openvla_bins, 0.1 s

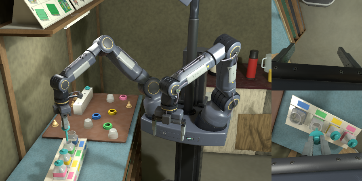R -343 169 1488, 2 91 41, 46 36 -81, 17. L 137 188 1296, 2 91 41, 93 14 -34, 110. Base. Camera 988, -1 -91 -41

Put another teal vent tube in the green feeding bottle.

128 134 130 128 128 128 32 128 128 128 128 128 128 255 128 128 128
